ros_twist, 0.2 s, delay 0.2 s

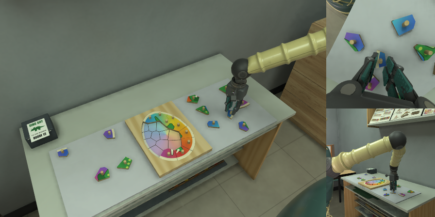R 594 -455 58, 0 0 -100, 100 7 0, 24. Camera 215 369 944, 50 -48 -72, -71 -70 -2

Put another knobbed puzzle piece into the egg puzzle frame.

twist: {linear: {x: -0.003, y: -0.001, z: -0.042}, angular: {x: 0.00, y: 0.00, z: 0.00}}
gripper: {position: 0.020}
